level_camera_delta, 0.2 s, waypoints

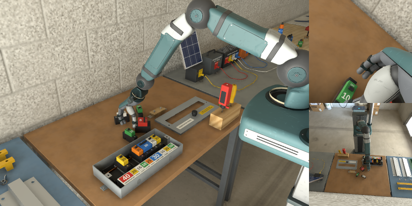R -106 695 1008, 9 97 -22, -75 21 63, 58, tips 15 10 124, 21 83 125, 4 83 125. Base. Camera 1588, 1 50 86, 100 -2 0

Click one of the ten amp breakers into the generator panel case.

R506504495510501520501t500500500i500500500m500500500 B500500500
